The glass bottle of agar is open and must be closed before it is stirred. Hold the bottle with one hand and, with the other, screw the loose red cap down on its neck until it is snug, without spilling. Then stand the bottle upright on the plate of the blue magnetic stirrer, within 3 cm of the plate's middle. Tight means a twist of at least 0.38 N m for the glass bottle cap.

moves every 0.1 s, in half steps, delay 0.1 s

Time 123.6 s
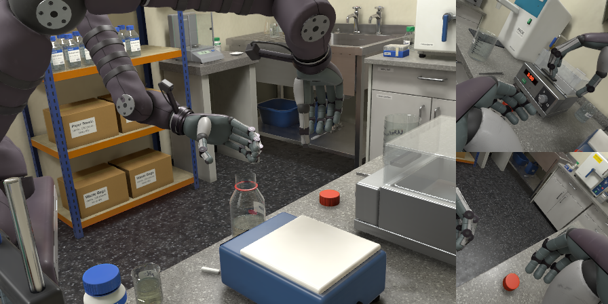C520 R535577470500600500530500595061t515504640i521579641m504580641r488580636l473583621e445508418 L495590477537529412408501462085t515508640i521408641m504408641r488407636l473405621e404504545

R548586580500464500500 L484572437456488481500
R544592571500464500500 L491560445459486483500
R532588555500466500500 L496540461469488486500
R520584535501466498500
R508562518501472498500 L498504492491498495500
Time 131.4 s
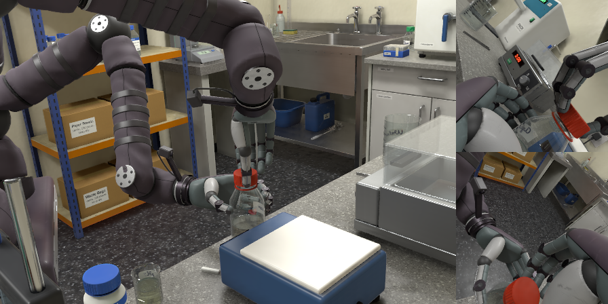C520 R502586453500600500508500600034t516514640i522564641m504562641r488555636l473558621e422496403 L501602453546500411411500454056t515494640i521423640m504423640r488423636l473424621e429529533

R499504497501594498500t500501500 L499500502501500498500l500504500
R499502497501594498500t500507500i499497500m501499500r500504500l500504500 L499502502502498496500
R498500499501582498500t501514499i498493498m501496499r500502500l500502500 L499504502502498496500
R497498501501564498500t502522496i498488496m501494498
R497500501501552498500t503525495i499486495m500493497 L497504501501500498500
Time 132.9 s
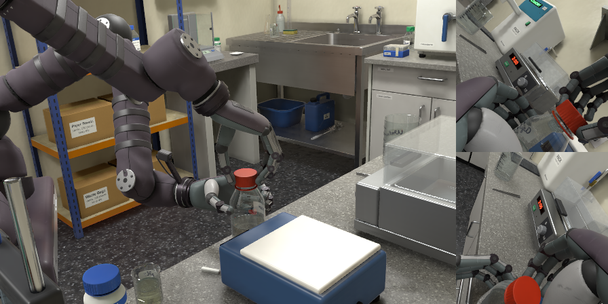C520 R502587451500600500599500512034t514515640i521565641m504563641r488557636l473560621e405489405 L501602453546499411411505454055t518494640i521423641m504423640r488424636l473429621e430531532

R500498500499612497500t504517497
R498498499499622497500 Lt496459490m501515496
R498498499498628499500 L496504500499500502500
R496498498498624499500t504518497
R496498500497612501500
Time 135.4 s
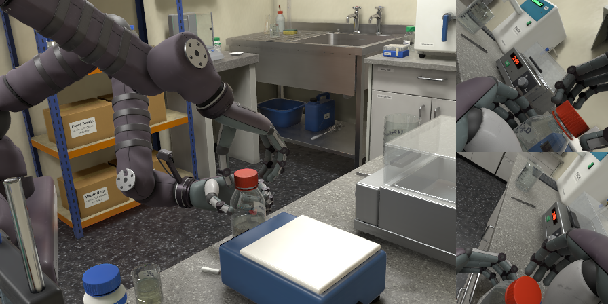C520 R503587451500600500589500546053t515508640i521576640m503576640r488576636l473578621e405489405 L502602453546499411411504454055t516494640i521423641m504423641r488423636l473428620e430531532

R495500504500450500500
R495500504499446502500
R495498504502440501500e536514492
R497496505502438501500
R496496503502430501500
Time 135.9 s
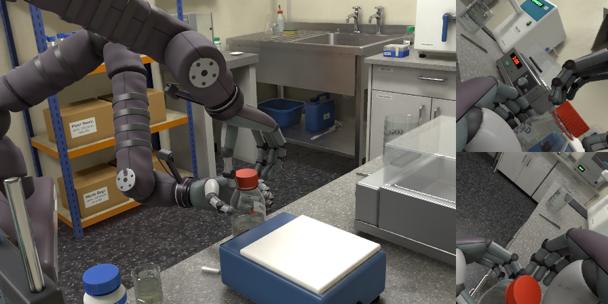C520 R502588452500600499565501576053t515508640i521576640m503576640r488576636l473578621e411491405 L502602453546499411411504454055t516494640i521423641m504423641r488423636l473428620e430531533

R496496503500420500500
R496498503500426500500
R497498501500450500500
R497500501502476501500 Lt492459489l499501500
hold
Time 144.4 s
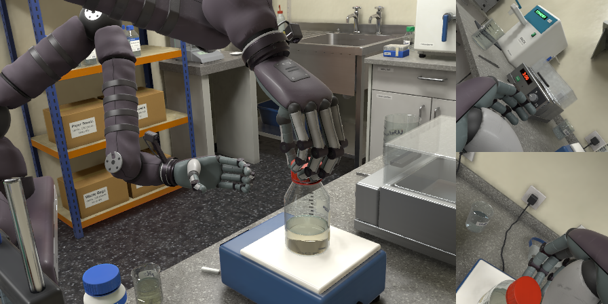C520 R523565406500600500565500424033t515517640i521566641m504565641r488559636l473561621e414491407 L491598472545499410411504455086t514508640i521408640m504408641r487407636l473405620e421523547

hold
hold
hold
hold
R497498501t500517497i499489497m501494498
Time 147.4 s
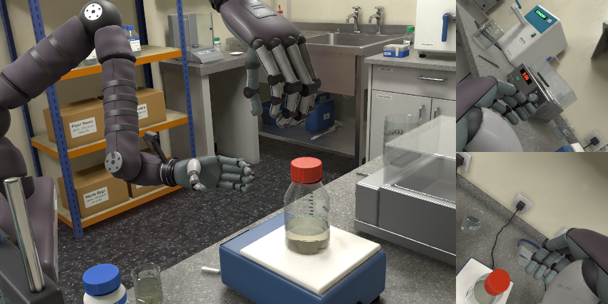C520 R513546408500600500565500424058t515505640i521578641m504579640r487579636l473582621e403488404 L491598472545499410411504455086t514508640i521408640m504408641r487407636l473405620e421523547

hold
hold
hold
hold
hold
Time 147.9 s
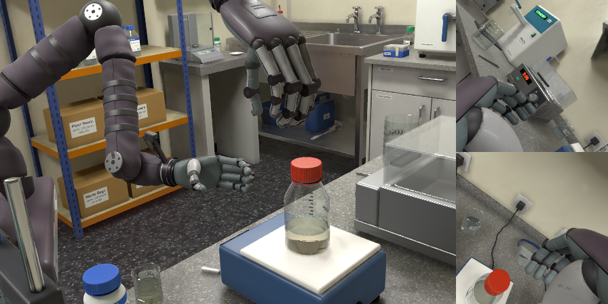C520 R513546408500600500565500424058t515505640i521578641m504579640r487579636l473582621e403488404 L491598472545499410411504455086t514508640i521408640m504408641r487407636l473405620e421523547

done
